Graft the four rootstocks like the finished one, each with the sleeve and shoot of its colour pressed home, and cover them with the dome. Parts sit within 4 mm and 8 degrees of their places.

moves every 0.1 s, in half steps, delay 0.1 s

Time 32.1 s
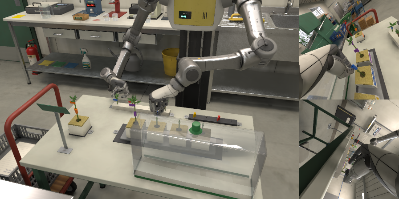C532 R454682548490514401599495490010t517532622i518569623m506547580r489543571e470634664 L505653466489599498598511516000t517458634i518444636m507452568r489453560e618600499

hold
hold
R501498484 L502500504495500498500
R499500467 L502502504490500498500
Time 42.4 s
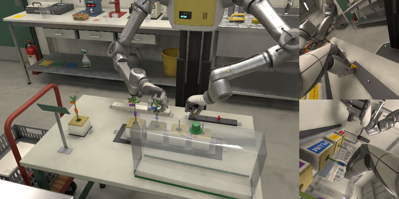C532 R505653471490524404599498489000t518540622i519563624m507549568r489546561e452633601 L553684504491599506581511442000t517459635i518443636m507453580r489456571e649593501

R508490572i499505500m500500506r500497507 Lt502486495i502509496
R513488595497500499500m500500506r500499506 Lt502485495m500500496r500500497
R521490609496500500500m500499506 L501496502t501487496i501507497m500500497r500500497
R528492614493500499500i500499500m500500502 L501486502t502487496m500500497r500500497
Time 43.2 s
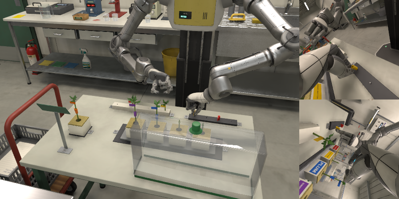C532 R513651510491519402599496490009t517533622i518569624m506547579r489543571e461638643 L552678504491599505583510445000t517460635i519446635m507453573r489456564e652588500

R530538601491502500500e670520637 L479424459500466500500m500500497r500499497
R522568577493500499500 L469432440500462500500
R513594547 L462440423500462500500m500499498r500499498
R507610521 L456448415500462500500
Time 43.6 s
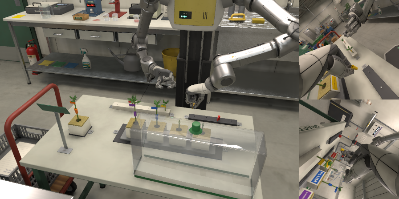C532 R518661528491514401599495490009t517533622i518569624m507547580r489543571e492641664 L548663495490599503594510467000t517460635i519446635m507453569r489455561e653581498

R501606506 L455448413500462500500
R499582503 L457452417500462500500
R499554503 L458456420498462501500
R502526504e500504491 L457466421498464501500
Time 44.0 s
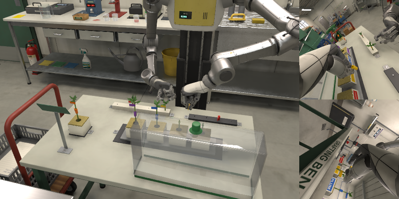C532 R519680530491513401599495490009t517533622i518569624m507547580r489543571e503643661 L538653476490600502599510493000t517460635i519446635m507452569r489454560e647579495

L458476420498468501500
R499500503 L465494437498474501500
L477506456498482501500
L488518477497490499500t503486495i500506497m500499499r500499500
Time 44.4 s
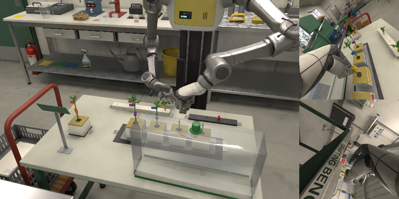C532 R519682530491514401599495490009t517533622i518569624m507547580r489543571e502643661 L531650462490599500598510514000t517460635i519446635m507452569r489454560e640581494

R501498502 L494520489
L499516498
hold
L501500502498500501500
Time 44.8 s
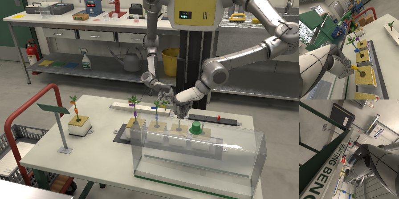C532 R519682530491514401599495490009t517533622i518569624m507547580r489543571e502643661 L530653459490600499598510517000t517460634i518446635m507451568r489453560e638584494

hold
hold
hold
R499500485 L498498505491500496500
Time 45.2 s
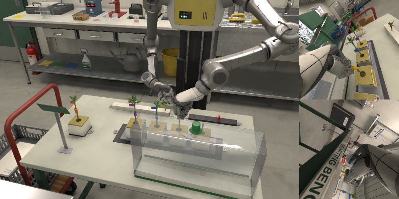C532 R519682530491514401599495490009t517533622i518569624m507547580r489543571e502643661 L530653459490599498598510517000t517460634i518446635m507451568r489453560e638584494

R497502468 L497496506484500490500
R495502455 L495500507481500490500
R495504455 L496504505485500492500e491506500
R497502459 L497508504491500496500
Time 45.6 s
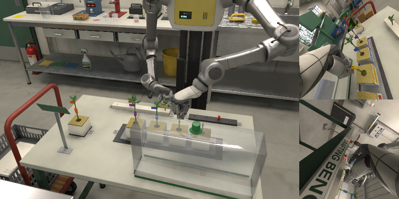C532 R518683522491514401599495490009t517533622i518569624m507547580r489543571e500646653 L529654459496599487599506516000t517460634i518446635m507451568r489453560e637586495

R498500470 L499506503
R499500485 L502508504
L502508504
L501508502
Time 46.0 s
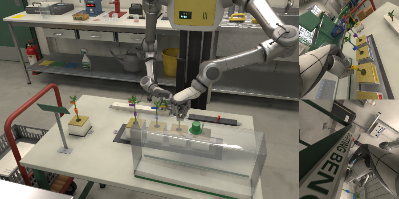C532 R517683517491514401599495490009t517533622i518569624m507547580r489543571e499647649 L529656459497599486599506516000t517460634i518446635m507451568r489453560e637587495

L499508503t504486496i501505498
Lt504486496
L501502502t504486495
Lt504486495
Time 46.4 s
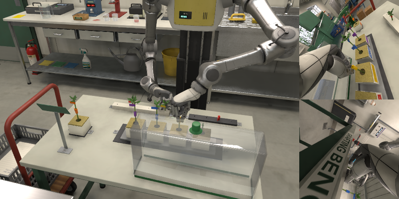C532 R517683517491514401599495490009t517533622i518569624m507547580r489543571e499647649 L529657459497599486599506516000t517460635i518446635m507451568r489453560e637588495

Lt504486495
Lt504486495
Lt504486495
Rt500502500i500498500 Lt503489497i500504499
Rt501505500i501495500 L499500503t501496499i500501500
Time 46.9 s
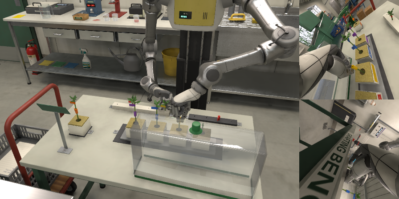C532 R517683517491514401599495490009t517533622i518569624m507547580r489543571e499647649 L529657459497599486599506516000t517459634i518445635m507451568r489453560e637588495

Rt501505500 Lt500501500i501500500
Rt501505500i501495500 Li500501500
Rt501505500i500495500 L501496502t500501500i500499500
Rt501505500i500495500
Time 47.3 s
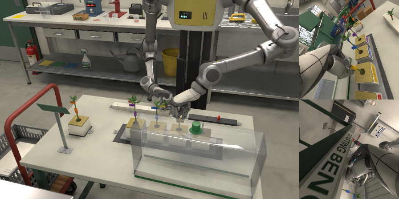C532 R517683517491514401599495490000t518539623i519563624m507547580r489543571e499647649 L529657459497599486599506516000t517461635i518444636m507451568r489453560e637588495

Rt501505500i500495500 L501494502t500503500i500497501
Rt501505500i501495500 L499494503t499507500i499493501m500501504r500501503
Rt500501499i500499499 L499490503t498509500i498489500m500502507r500503506
Rt501504498i501496497m500500499r500501499 L499480503t499506500i499492499m500502508r500503507
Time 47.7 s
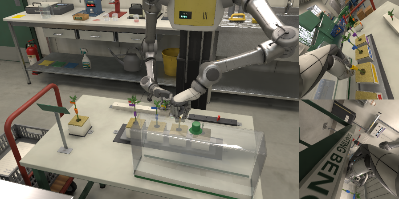C532 R517683517491514401599495490000t518543623i519559625m507547580r489543571e499647649 L529656459497599486599506516006t516467635i517438637m507453572r489455563e637587495

R500498500t501505498i501495497m500500496r500501497 L499472503t500502499m500500507r500502507
Ri501496498r500500497 L493474508t500499499m500500505
Rt500505498m500500497r500500497 L485482515t500498500r500500503
Ri500496498m500500497r500500497 L482492518t500497501i499500500m500500502
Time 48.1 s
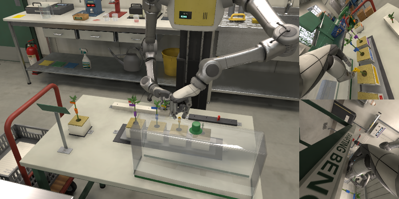C532 R517683517491514401599495490000t518544622i520559623m507547576r489544568e499647649 L527652460496599486599506516010t515469634i517432636m507453579r489457570e637586495

Rm500500497 L483502515t500497500r500500501
Rm500500497r500501498 L490510512i500501500
R501498502 L497516506
L501518502
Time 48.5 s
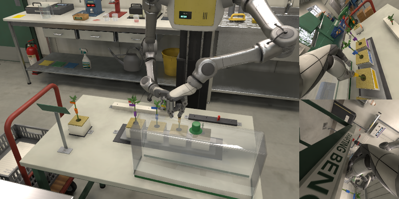C532 R517683517491514401599495490000t519544622i519558623m507548573r489545565e499647649 L525653462497599486599506516007t516466634i517433636m507453580r489457571e635587495

R501496502 L501524502
R500488500 L501526502
R499478498 L501528502t500500501
R499466498t501506498i501495498m500500498r500501498
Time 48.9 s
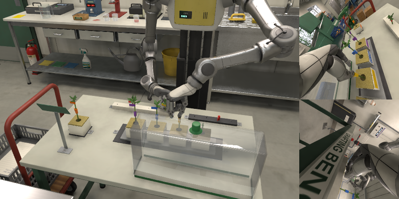C532 R518681518491514401599495490000t519544622i519558623m507547573r489545565e497647650 L525653462497599485599505516007t516466634i517433636m507453580r489457571e634587495

R497454499t501507497i501494497m500501497 L501526502
R499432498502502499500 L501516502t500501501
R499410498t501508497m500501498r500501498 L501504502
R503392489501500497500 L505486504502498504500
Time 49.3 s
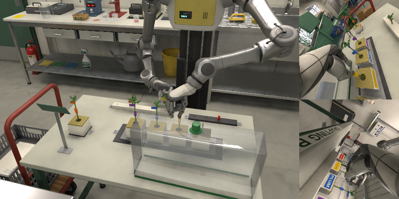C532 R518668517490515402599495489000t519544622i519558623m507549570r489546562e488645652 L525653462498599486599505516006t516465634i517433636m507453580r489457571e634587495

R512390476 L515474508502496504500
R527404452501498497500 L548480522503494505500
R541426431 L582502536505494504500
R545454418 L602518544507492505500
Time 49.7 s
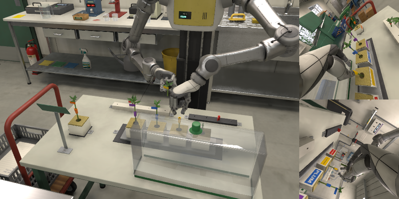C532 R522649508490516402599493489000t519544622i519558623m507549569r489547561e461640634 L533650466496599488598507519007t516466635i517433636m507453580r489457571e645587497

R541476411502500499500 L604524543506492503500
R537492402 L602526544506492503500
R530496394504500498500 L599528543506492503500
R521498390 L595538539506492503500
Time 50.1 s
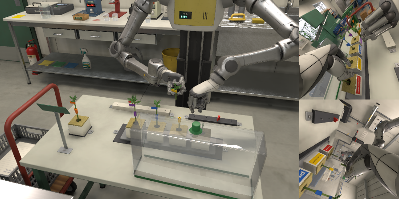C532 R530646488490518402599493489000t519544622i519558623m507549569r489547561e455636605 L554656475493599491596509525007t516466635i517433636m507453580r489457571e665591508

R508498390 L592550529506492503500
R497502400502498499500 L583562517506492503500
R490502415 L575570506506492503500
R488506443 L558564503505494502500
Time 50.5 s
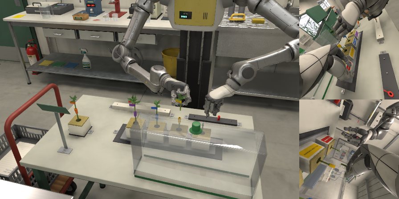C532 R530647467491518402599492489000t519544622i519558623m507549569r489547561e462636589 L571668479491599495594510531007t516466635i517433636m507453580r489457571e678593519

R491510471502500499500 L539546502503496501500
L520524503
R496502502
hold
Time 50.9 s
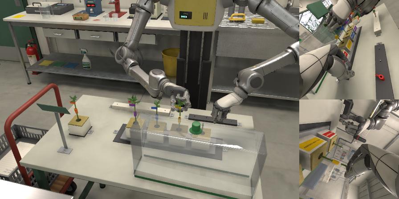C532 R529648463491519402599492489000t519544622i519558623m507549569r489547561e465637587 L577674479490599496594511533007t516467635i517433636m507453580r489457571e680595522

hold
hold
R499502503498500501500
R497506504495500503500
R498506505
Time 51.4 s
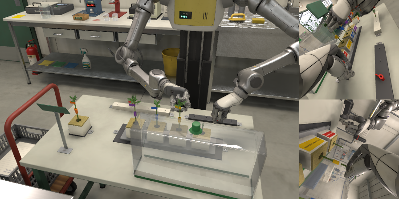C532 R529649463491519402599493489000t519544622i519558623m507549569r489547561e467639589 L577674479490599496594510533007t516467635i517433636m507453580r489457571e680595522

R497504504
R499506503 L502496508500506500500
R499510503 L503492514500514500500
R499512503 L505488527500524500500e498442465
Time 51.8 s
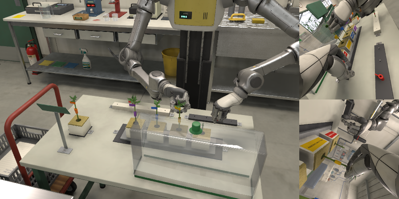C532 R529650463491517402599493490000t519544622i519558623m507549569r489547561e471641591 L577674479490599497595510531007t516467635i517433636m507453580r489457571e680592520

R497512504 L505486536500534500500e491422453
R499510503 L509486538500538500500
R498508501 L508488537502538499500
L507492530502534499500
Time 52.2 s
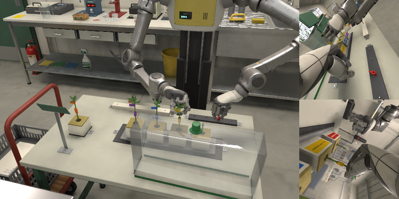C532 R529653463491517402599493490000t519544622i519558623m507549569r489547561e474643592 L579672486489599498599511508007t516467635i517433636m507453580r489457571e678577511

R497508504 L504496521502526499500
L504498516502522499500e435414441
R497508504 L503500514501522497500e444438457
Re515504503 L503500519501530497500
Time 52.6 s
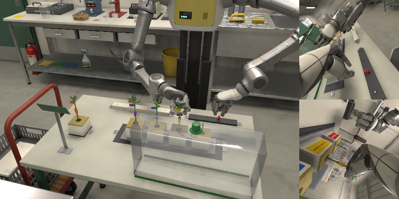C532 R529653463491517402599493490000t519544622i519558623m507549569r489547561e475643593 L580672490489599501599511489007t516467635i517433636m507453580r489457571e669562502

L502504530502538499500
R498500501 L504508534503542501500
R498498501 L505518527502542499500
L500526518502542499500
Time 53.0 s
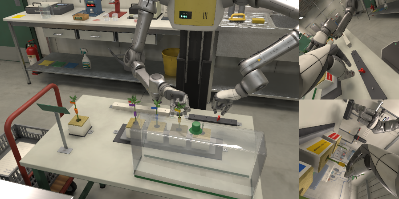C532 R529653463491517402599493489000t519544622i519558623m507549569r489547561e475643593 L582673495490599503593511465007t516467635i517433636m507453580r489457571e670570504

L498530513500538500500
L499526507500528500500
L500518504500518500500
hold
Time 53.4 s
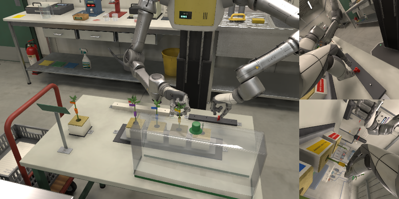C532 R529653463491517402599493490000t519544622i519559623m507549569r489547561e475643593 L582679496491599506582511444007t516467635i517433636m507453580r489457571e666577503

hold
L499498503
hold
hold
Rt501506497i501496498m500500499r500500499 L496510502499502498500t500497500i500504500e485504492
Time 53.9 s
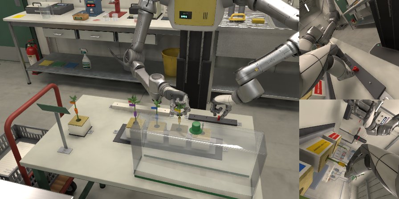C532 R529653463491517402599493489000t519544622i519559623m507549569r489547561e475643593 L582680497491599506581511442007t516467635i517433636m507453580r489457571e666577503

Rt500502499i500499499r500500499 L496518502499504498500t501494500i500506500
Rt500499500i500501500m500500501r500500501 L496520502t501494500i501507500
Rm500500501r500500501 L498514501t501494500i501507500
R499498503t500498500i500501500 L499508503t501495500i501507500
